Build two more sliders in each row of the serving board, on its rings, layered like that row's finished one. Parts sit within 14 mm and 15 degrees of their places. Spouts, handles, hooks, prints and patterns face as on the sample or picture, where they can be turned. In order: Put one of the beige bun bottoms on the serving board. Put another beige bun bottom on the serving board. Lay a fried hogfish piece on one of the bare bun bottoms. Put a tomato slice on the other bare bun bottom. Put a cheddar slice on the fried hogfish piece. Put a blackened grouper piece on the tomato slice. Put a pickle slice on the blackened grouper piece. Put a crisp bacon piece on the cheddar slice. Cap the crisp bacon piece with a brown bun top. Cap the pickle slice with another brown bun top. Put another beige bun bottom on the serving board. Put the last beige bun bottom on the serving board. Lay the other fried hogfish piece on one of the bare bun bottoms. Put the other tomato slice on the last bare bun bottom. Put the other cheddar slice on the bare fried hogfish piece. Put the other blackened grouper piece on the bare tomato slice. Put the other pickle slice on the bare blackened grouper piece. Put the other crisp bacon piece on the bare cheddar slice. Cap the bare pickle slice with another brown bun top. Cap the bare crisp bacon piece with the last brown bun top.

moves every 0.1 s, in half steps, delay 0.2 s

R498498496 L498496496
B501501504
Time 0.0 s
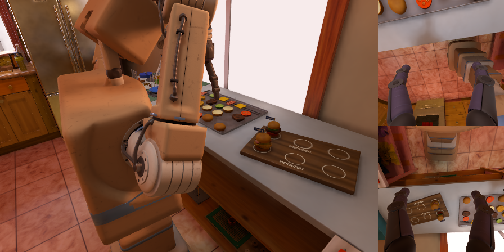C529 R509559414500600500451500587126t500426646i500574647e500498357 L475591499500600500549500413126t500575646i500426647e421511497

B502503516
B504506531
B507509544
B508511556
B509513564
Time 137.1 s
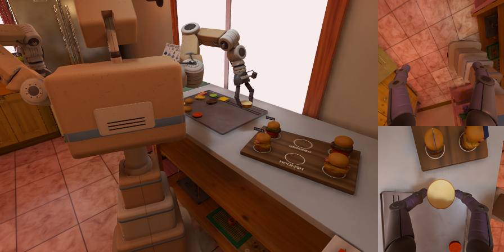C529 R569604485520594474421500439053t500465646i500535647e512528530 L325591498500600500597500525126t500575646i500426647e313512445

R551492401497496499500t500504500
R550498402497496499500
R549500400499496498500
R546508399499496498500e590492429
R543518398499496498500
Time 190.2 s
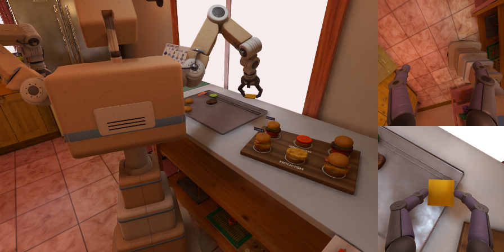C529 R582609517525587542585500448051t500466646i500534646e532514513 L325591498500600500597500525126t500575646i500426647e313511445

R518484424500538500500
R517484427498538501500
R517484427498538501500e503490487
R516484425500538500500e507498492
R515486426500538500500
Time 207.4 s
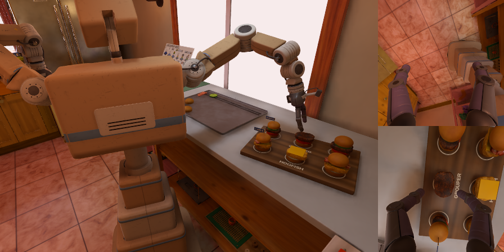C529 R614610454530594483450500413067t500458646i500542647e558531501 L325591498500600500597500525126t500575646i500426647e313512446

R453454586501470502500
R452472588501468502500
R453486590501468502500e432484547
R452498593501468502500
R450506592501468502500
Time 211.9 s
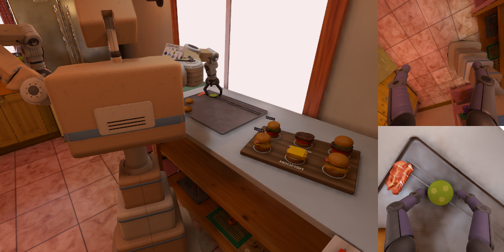C529 R539637604511594532595500468067t500458646i500542647e501555538 L325591498500600500597500525126t500575646i500426647e313511445

Rt500505500i500495500
hold
Rt500505500i500495500
Rt500505500i500495500
Rt500505500i500495500
Rt500505500i500495500
Rt500505500i500495500
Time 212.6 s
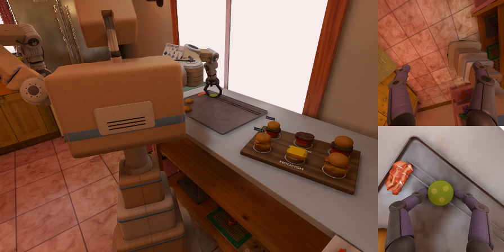C529 R539637604511594533595500468053t500466646i500535647e501555538 L325591498500600500597500525126t500575646i500426647e313511445

Rt500503499i500495499
Rt500503499i500493498
Rt500504499i500492498
R500488496i500493499
R500474496t500505499
R501454493500502500500
R505434484500504500500
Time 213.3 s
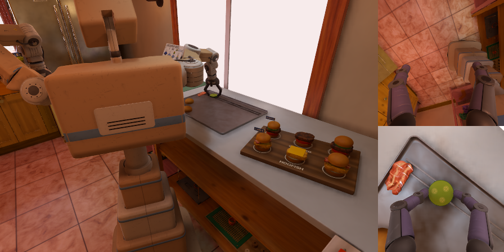C529 R539636603511594533595500468049t500467646i500532646e501554538 L325591499500600500597500525126t500575646i500426647e313511445

R516430461500510500500
R532446430500518500500e471454490
R542464410500526500500
R548476398498530501500
R550482397497528499500
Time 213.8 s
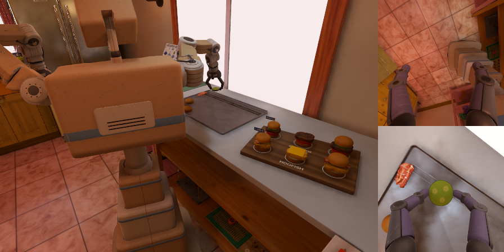C529 R544621593514594532591500459048t500468646i500532646e494542535 L325591498500600500597500525126t500575646i500426647e313511445

R550482397497528499500
R550482399498530501500
R550482399498530501500
R552482398497530499500e518480496
R550482399497528499500
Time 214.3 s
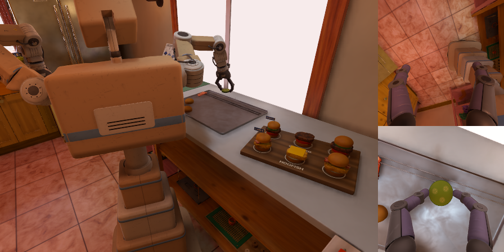C529 R557616566522594527577501436047t500468646i500532646e493538534 L325591498500600500597500525126t500575646i500426647e313511445

R550482397498528501500
R550482399498530501500
R550482402498530501500
R550482399497530499500
R549482400497528499500
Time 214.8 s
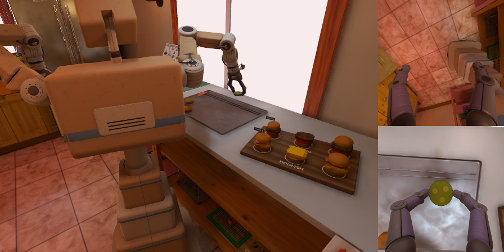C529 R572611536528594519554501416047t500468645i500531646e503532533 L325591498500600500597500525126t500575646i500426647e313512445

R549482400500528500500
R550482402500528500500e563476478
R550482399498530501500
R549480400498530501500
R548480403499528498500
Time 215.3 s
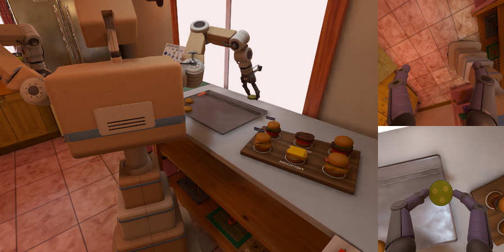C529 R586607509532594511530501404047t500468645i500531646e520526527 L325591498500600500597500525126t500575646i500426647e313512445

R550482399499528498500
R550482402499528498500
R549484400499530498500
R550488402500528500500
R550498399500528500500
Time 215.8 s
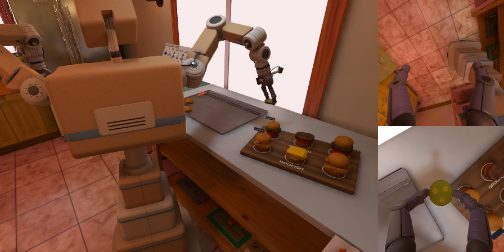C529 R599603483534594502503500400047t500468645i500531646e539524517 L325591498500600500597500525126t500575646i500426647e313512445

R547510401499528498500
R548522403499528498500
R546532408499528498500
R542540414499526498500
R537546426499522498500
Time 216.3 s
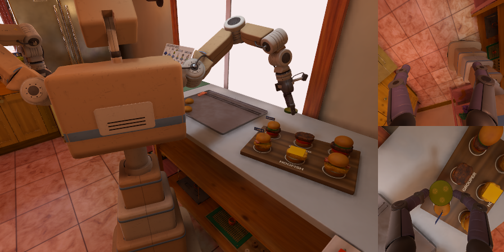C529 R613608456533594493477500403047t500468645i500531646e557528501 L325591498500600500597500525126t500575646i500426647e313512446

R527544446499514498500
R516538465499508498500
R505524484499504498500
hold
hold
